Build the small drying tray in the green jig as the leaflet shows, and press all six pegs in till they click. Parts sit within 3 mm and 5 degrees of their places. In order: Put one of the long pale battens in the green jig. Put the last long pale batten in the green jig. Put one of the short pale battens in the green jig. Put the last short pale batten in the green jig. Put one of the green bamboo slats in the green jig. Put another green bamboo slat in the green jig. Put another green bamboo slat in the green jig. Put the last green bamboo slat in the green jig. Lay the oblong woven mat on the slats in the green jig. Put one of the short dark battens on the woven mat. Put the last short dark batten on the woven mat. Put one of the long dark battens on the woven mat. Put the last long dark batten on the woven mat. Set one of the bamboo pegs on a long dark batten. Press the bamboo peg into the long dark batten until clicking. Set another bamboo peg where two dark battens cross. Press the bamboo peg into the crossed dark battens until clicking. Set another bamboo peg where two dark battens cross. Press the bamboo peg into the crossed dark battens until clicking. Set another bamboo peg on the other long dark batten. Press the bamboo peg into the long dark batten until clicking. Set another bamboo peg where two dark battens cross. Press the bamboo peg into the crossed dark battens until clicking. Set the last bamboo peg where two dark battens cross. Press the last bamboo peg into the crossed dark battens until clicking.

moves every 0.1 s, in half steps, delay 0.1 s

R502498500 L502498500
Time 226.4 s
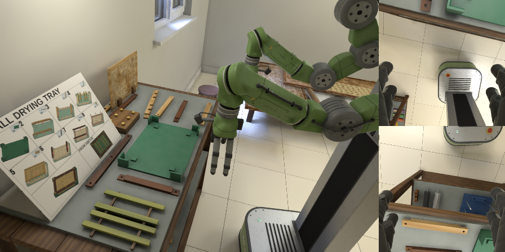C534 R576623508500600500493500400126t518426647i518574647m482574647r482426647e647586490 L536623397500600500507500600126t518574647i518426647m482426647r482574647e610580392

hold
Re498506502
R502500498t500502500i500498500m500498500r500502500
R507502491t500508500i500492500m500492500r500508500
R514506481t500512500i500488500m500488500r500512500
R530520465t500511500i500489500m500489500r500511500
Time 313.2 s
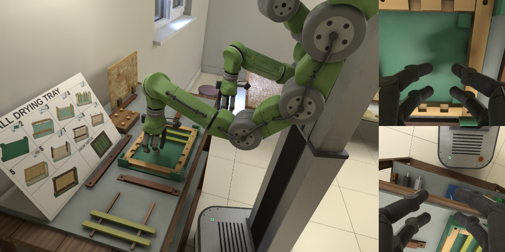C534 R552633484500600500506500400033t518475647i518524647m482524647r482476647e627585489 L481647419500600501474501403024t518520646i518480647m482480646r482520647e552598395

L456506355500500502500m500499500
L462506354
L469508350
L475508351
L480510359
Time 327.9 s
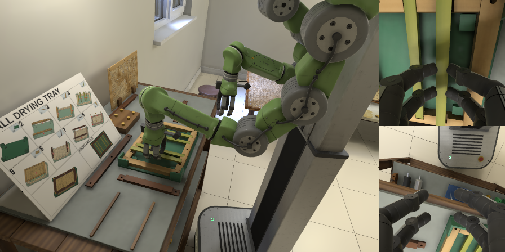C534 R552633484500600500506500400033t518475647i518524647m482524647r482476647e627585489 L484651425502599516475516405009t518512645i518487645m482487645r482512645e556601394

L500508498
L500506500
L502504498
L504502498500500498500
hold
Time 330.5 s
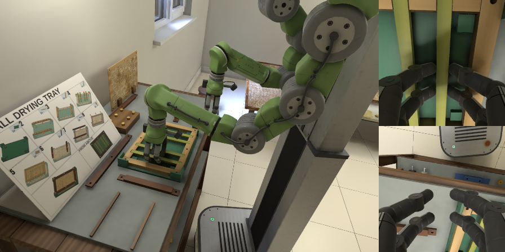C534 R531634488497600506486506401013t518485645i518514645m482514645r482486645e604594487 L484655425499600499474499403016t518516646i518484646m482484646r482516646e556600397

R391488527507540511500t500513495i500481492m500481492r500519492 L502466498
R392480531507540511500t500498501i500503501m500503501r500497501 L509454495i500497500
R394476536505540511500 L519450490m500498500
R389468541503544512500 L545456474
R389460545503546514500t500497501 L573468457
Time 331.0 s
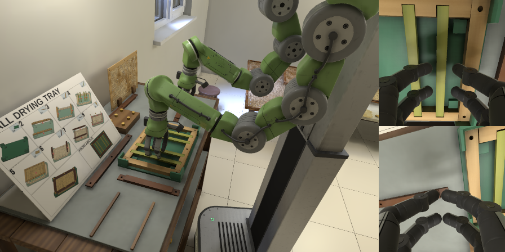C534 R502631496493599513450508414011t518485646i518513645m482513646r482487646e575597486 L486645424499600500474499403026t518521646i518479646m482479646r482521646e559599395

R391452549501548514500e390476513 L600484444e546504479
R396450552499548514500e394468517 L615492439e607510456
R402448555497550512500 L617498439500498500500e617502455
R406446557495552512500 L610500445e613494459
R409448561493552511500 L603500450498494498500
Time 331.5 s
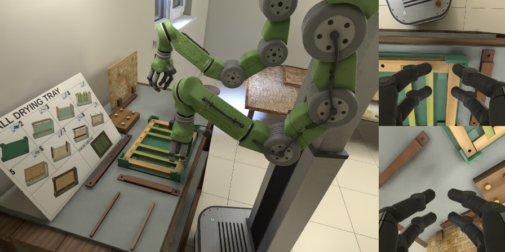C534 R474618509490598515418501443016t518484647i518516646m482516646r482484646e547589491 L512641410498600500475500403027t518521646i518479646m482478646r482522646e586601385

R411450561491554511500 L602498450498490498500
R417454562489554511500 L600492448500486498500
R424456561489554511500 L602484446500484498500
R432460561489552509500 L600474444500484498500
R434464560487550507500 L594468443500484498500
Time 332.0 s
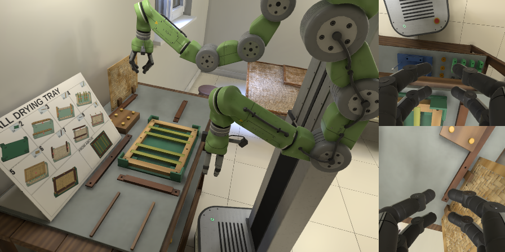C534 R451607525489599511401491489016t518484647i518516646m482516646r482484646e524577501 L538639397499600500485500401027t518521646i518479646m482478646r482522646e615594380

R438470560487544507500 L569474457
R438476560489536505500 L543484472498494498500
R442484557490526503500 L520492486
R451492547492516503500
R469500533496508504500
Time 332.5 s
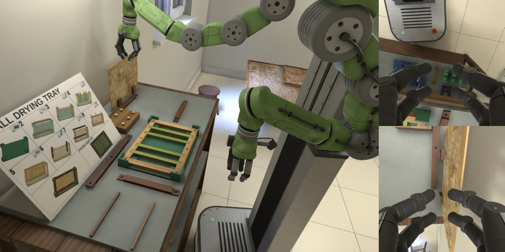C534 R435600540491599504403490523016t518484647i518516646m482516646r482484646e509559513 L551633389500600500492500400027t518521646i518479646m482478646r482522646e626588384

R484506517498502502500
R496506504
R500502498500500502500
hold
R502500498
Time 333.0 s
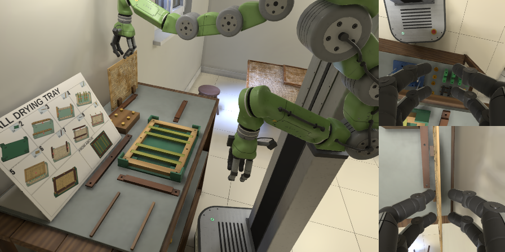C534 R431601543490599502404490525016t518484647i518516646m482516646r482484646e508556514 L551633389500600500492500400027t518521646i518479646m482478646r482522646e626588384

hold
hold
L502502498
R502496498 L502502496
hold
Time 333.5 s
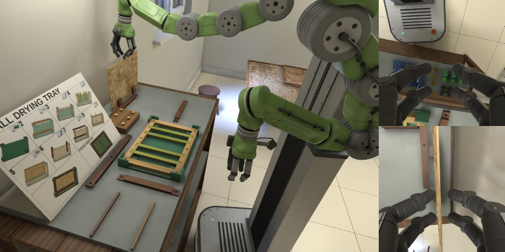C534 R431601543490599502404489525016t518484647i518516646m482516646r482484646e508556514 L551634389500600500492500400027t518521646i518479646m482478646r482522646e626588384

hold
hold
R504502498
R506510499
R506522499
R504530498t500503500i500498500m500498500r500502500
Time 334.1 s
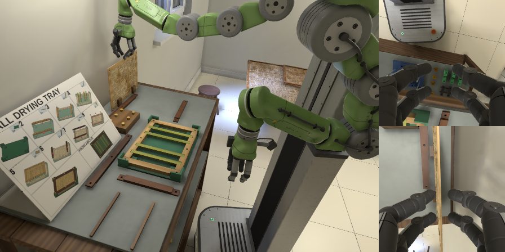C534 R432603543490599502404489525016t518484647i518516646m482516646r482484646e509557514 L551634389500600500492500400027t518521646i518479646m482478646r482522646e626588385

R502526498t500505500i500496500m500496500r500504500
R502516496
R502506498t500505500i500496500m500496500r500504500
Rt500505500i500496500m500496500r500504500
Rt500505500i500496500m500496500r500504500
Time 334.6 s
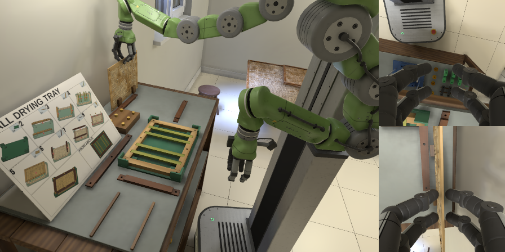C534 R432608543490599502404489525006t518490647i518512646m482512646r482488646e509559514 L551634389500600500492500400027t518521646i518479646m482478646r482522646e626588385

Rt500505500i500496500m500496500r500504500
Rt500501500i500495500m500495500r500504500
R502494498t500499500i500501500m500501500r500504500
R502480498t500508497i500491496m500491496r500508497
R502462498t500521489i500474485m500474485r500525485
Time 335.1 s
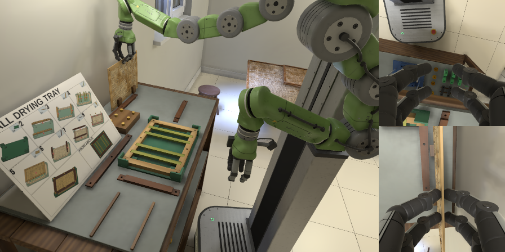C534 R432608543490599502404490525002t518492647i518510647m482510647r482492647e509558514 L551634389500600500492500400027t518521646i518479646m482478646r482522646e626588385

R502442498t500531480i500460471m500460471r500538471
R502428496t500532477i500457466m500457466r500540467
R497424488r500539469
R489428473
R482430444t500530479i500457466m500458467
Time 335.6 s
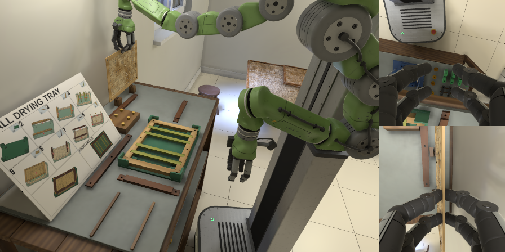C534 R431592542489599502404489525000t518496646i518508646m482507646r482495645e506551514 L551634389500600500492500400027t518521646i518479646m482478646r482522646e626588385

R476430423
R483454430
R491478453
R498496478
hold
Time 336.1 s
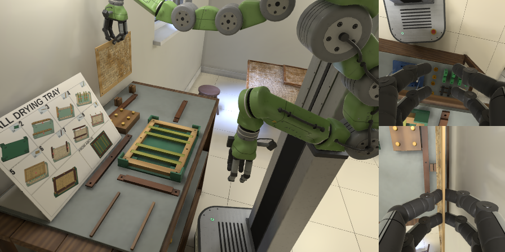C534 R426581527490599503404489525000t518496646i518508646m482507646r482495645e503546507 L551634389500600500492500400027t518521646i518479646m482478646r482522646e626588385

R504500500
hold
B499500500
R502496496 B493502501
B480505501
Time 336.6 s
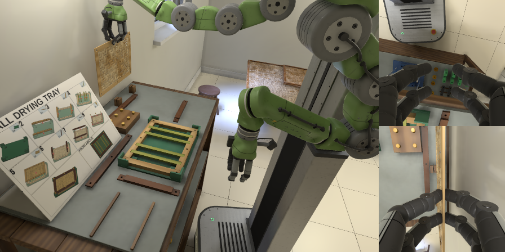C534 R426581528490599502404489525000t518496646i518508646m482507646r482495645e503546507 L551634389500600500492500400027t518521646i518479646m482478646r482522646e627588384

B465509501
B453512501
B445514502
B440515502
B439515502
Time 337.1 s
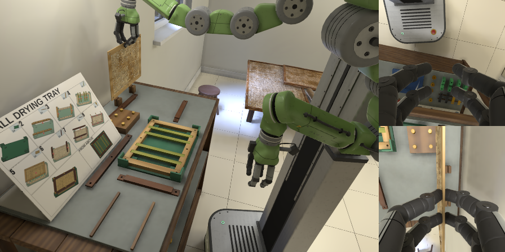C534 R447581521489599502404489525000t518496646i518508646m482507646r482495645e527546500 L573634383500600500493500400027t518521646i518479646m482478646r482522646e652587378

B442514502
B450512502
L494502501500500500500 B461510501
B474507501
B488503500
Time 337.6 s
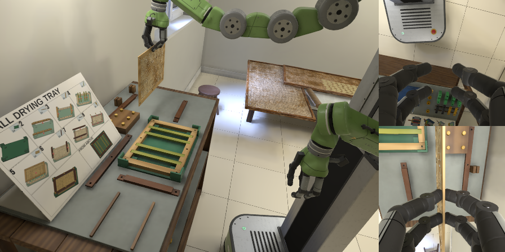C534 R474580513489599502404489524000t518496646i518508646m482507646r482495645e550546493 L600634376499600500493500400027t518521646i518479646m482478646r482522646e675588373

hold
Ri500457465r500538470
hold
hold
hold
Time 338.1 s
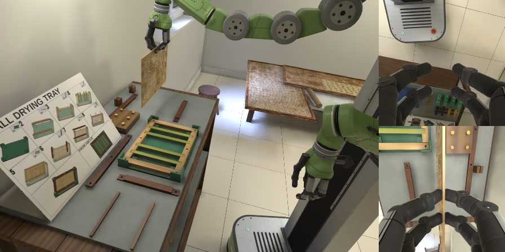C534 R473582513490599502403490524000t518496646i518508646m482507646r482495645e551546493 L599634376500600500493500400027t518521646i518479646m482478646r482522646e676588373

L510498497
hold
hold
hold
hold
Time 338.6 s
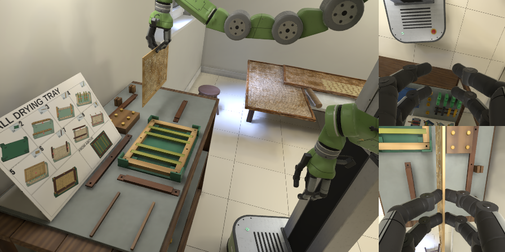C534 R475581513490599502404489524000t518496646i518508646m482507646r482495645e551546493 L601634376500600500493500400027t518521646i518479646m482478646r482522646e676588372

R502482496
R505464490502496502500
R505458472503484506500
R505468454507468509500
R504484444513450513500
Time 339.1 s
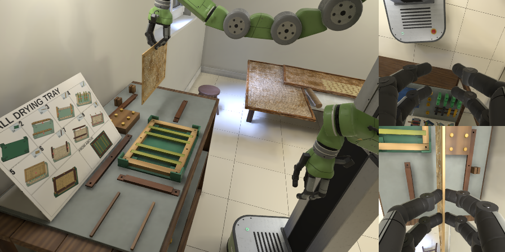C534 R474575510487599503402486517000t518496646i518508646m482507646r482495645e552546491 L601634376500600500493500400027t518521646i518479646m482478646r482522646e676588372

R504500438519438516500
R508514439522432516500
R512518439524430517500
R516522439528430517500
R522522440530432517500
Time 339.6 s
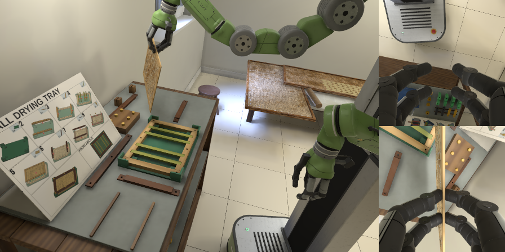C534 R475577494469595508413475458000t518496646i518508646m482507646r482495645e560562480 L600634376500600500493500400027t518521646i518479646m482478646r482522646e676588372

R526524440533434515500
R530524445535438514500
R533524447537438512500
R537524449541440512500
R541524450543442512500t500529480i500456464r500538471
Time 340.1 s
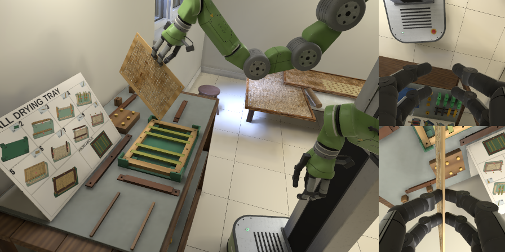C534 R482583480450586513455487411000t519496646i518508646m482507646r482495645e576579472 L600634376500600500493500400027t518521646i518479646m482478646r482522646e676588372

R545524450545444513500
R547526450547444511500
R549528451551446509500
R549530451555448510500
R549532449557448510500
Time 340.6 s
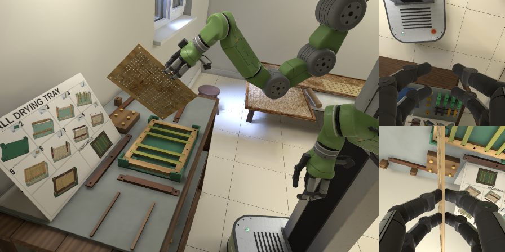C534 R493590467434573518504527404000t519496646i518508646m482507646r482495645e597593467 L601634376500600500493500400027t518521646i518479646m482478646r482522646e676588372

R547534448558450508500
R545534450560454508500
R541536450563456508500
R539540450565458509500
R540548446568460507500
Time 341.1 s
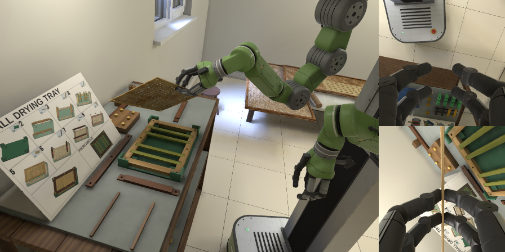C534 R504599454420556522535573441000t519496646i518508646m482507645r482495645e618601468 L601634376500600500493500400027t518521646i518479646m482478646r482522646e676588372

R538556445564464506500
R533568447552474505500
R529576453534482503500
R517564470518492504500
R507542487
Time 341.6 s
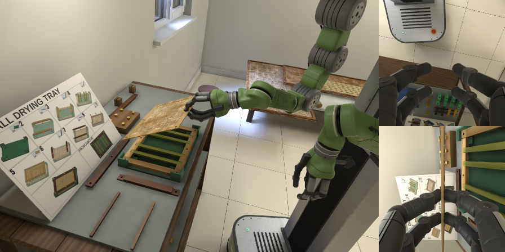C534 R513615441412542523540591489000t519496646i518507645m482507645r482495645e628604473 L601634376500600500493500400027t518521646i518479646m482478646r482522646e676588372

R502520496
hold
hold
hold
hold
hold
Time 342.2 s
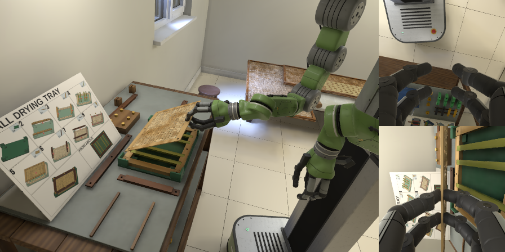C534 R513619440412541524539591489000t519495646i518507645m482507645r482495645e628604473 L601634376500600500493500400027t518521646i518479646m482478646r482522646e676588373

R500500502
R500500504
hold
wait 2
R502508500502498500500
R500520500506498499500
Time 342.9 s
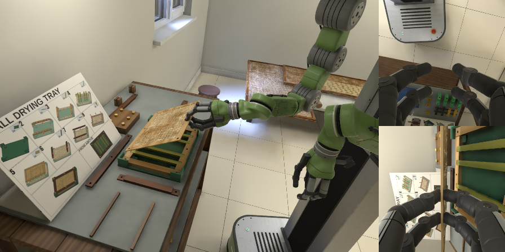C534 R513619440412541523539591490000t519495646i518507645m482507645r482495645e628604473 L601634376500600500493500400027t518521646i518479646m482478646r482522646e676588373

R500536500
R502546498
R506550499
R510544497
R517542496
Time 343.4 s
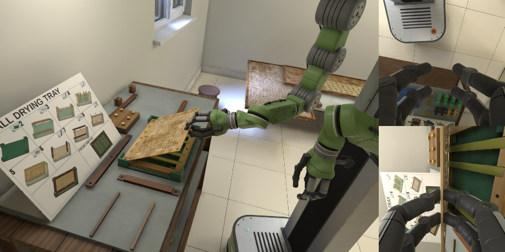C534 R514631440412541524540591492000t519495646i518507645m482506645r482494645e629605474 L601634376500600500493500400027t518521646i518479646m482478646r482522646e676588372

R520544496
R519546496
R516548498
R512548497
R510548499
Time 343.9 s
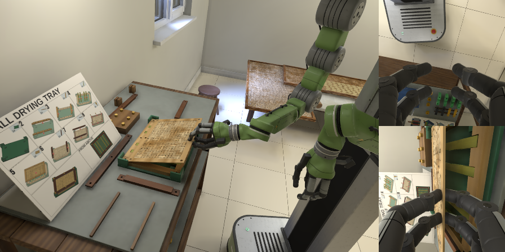C534 R518643439412540524539592492000t519496646i518508646m482507645r482495645e630606475 L601634376500600500493500400027t518521646i518479646m482478646r482522646e676588372

R508542499
R506534499t500523486i500464476m500466478r500531480
R504520500t500508496i500486494m500487494r500512495
Rt500499500i500500499m500500499r500499500
R500500500t500498500i500500499m500500499
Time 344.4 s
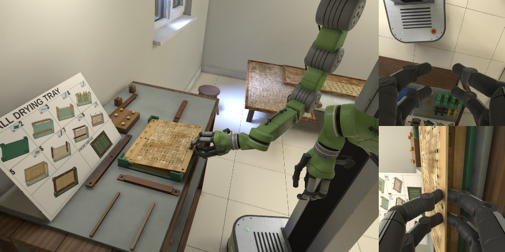C534 R519650439412540524539592492000t519495646i518510647m482509647r482495645e630606474 L601634376500600500493500400027t518521646i518479646m482478646r482522646e676588373

Rt500498500i500500499m500500499r500498500
Rt500498500i500500499m500500499r500498500
Rt500493500i500504499m500504499r500494500
Rt500490501i500507500m500507500r500491501
Rt500492501
Ri500503500r500495501
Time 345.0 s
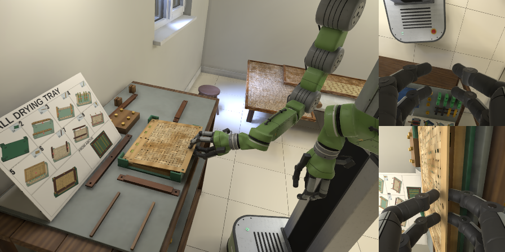C534 R519650439412541524540591492014t519486646i518516646m482515646r482487646e630606474 L601634376500600500493500400027t518521646i518479646m482478646r482522646e676588373

Rt500499500i500499500m500500501
R506500499m500499500
R510498499
R510496499
R508494499
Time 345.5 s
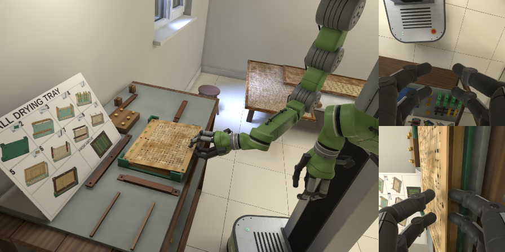C534 R521650438412541524540591492016t519484647i518516647m482516647r482484646e630606475 L601634376500600500493500400027t518521646i518479646m482478646r482522646e676588373

R504492498
R498490500
R490492503
R485496507
R483498506
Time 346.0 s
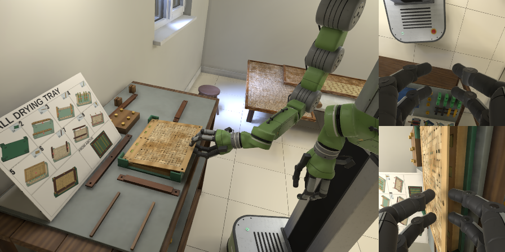C534 R520648438412541524540591492016t519484646i518516647m482516646r482484646e630606475 L601634376500600500493500400027t518521646i518479646m482478646r482522646e676588373

R483500504
R487500505
R492500503
R496500502
R500502500
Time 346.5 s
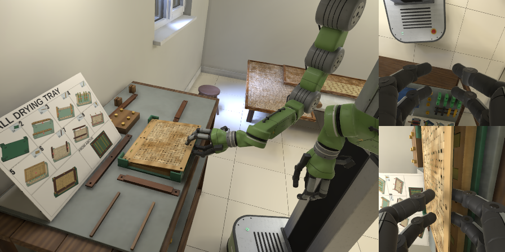C534 R517648439412541524540591492016t519484646i518516647m482516646r482484646e629606473 L601634376500600500493500400027t518521646i518479646m482478646r482522646e676588373

R504504500
R506504499
R508506499
R510506499
R508506499
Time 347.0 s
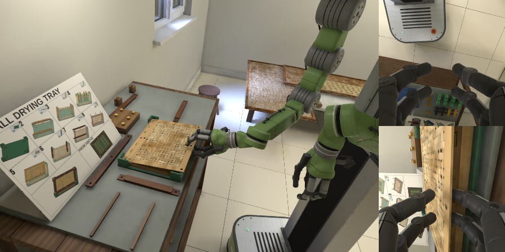C534 R518649439412541524540591492016t519484646i518516647m482516646r482484646e629606474 L601634376500600500493500400027t518521646i518479646m482478646r482522646e676588373

R504504498
hold
hold
hold
R508500497496500502500
R515498495
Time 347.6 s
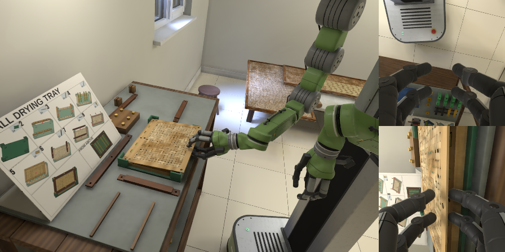C534 R519650439412541524540591492016t519484646i518516647m482516646r482484646e630606474 L601634376500600500493500400027t518521646i518479646m482478646r482522646e676588373

R517498496496500502500
R514496497
R510494499
R504490500
R500490500
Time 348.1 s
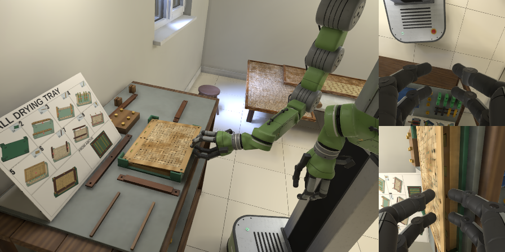C534 R522649438411540523539591489016t519484646i518516647m482516646r482484646e631606476 L601634376500600500493500400027t518521646i518479646m482478646r482522646e676588373

R496494502
R492496503
R485498505
R483500504
R485500505
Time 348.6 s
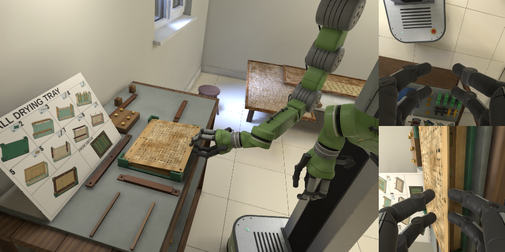C534 R520648438411540523539591489016t519484646i518516647m482516646r482484646e630606475 L601634376500600500493500400027t518521646i518479646m482478646r482522646e676588373

R490500503
R494502503
hold
R500504502
R502506500
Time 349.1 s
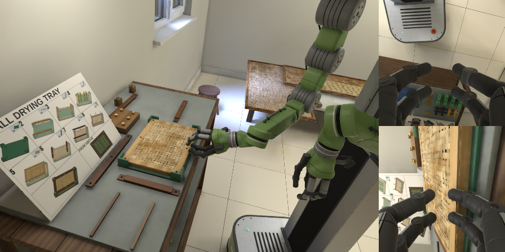C534 R518648439411540523539591489016t519484646i518516647m482516646r482484646e629606474 L601634376500600500493500400027t518521646i518479646m482478646r482522646e676588373

R502508500
R502506498
R504506498
R504506498
R504504500
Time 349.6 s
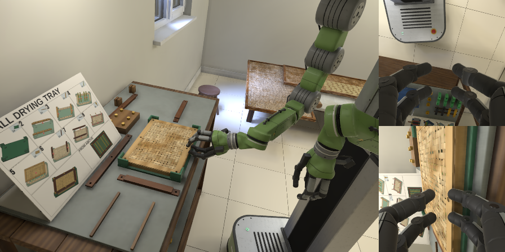C534 R518650439411540523539592490016t519484646i518516647m482516646r482484646e629606474 L601634376500600500493500400027t518521646i518479646m482478646r482522646e676588373

R502502500
hold
hold
hold
R506494499
R512486497t500497500i500503500m500503500r500497500
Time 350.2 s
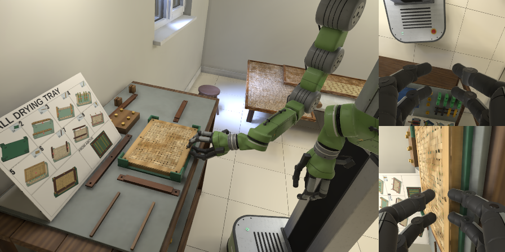C534 R519651439411540523539591490016t519484646i518516647m482516646r482484646e630606474 L601634376500600500493500400027t518521646i518479646m482478646r482522646e676588373

R516478500t500492500i500509500m500509500r500492500
R514472503500500498500t500492500i500508500m500508500r500492500
R511468511499500494500
R508462517497500490500
R514458525496500481500
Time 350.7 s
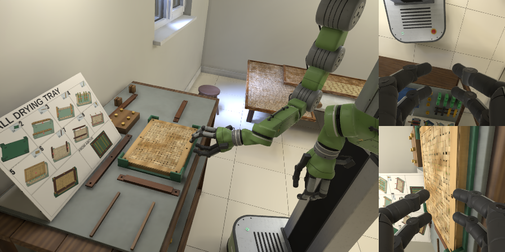C534 R522644440413543522542590489032t519476647i518524647m482524647r482476646e633605477 L601634376500600500493500400027t518521646i518479646m482478646r482522646e676588373

R523456530496500478500
R535458532494500477500
R545462533494500477500
R557464536494500477500
R568464539494500475500
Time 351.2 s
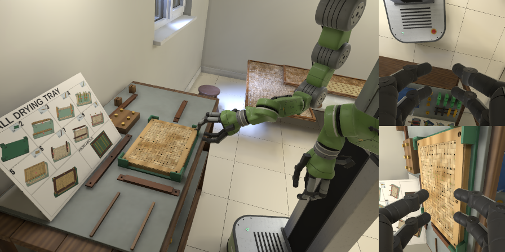C534 R530634447423560519559580485033t519476647i518524647m482524647r482476646e641602483 L601634376500600500493500400027t518521646i518479646m482478646r482522646e676588373

R580462546495500473500
R587460551495500469500
R581462552493500467500
R570468547493500469500
R551478535496502478500
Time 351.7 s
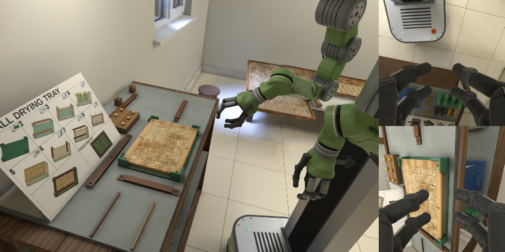C534 R551625459440579514577561482033t519476647i518524647m482524647r482476646e654596487 L601634376500600500493500400027t518521646i518479646m482478646r482522646e676588373

R534488523497502488500
R515496514
hold
R500502502502500498500
hold
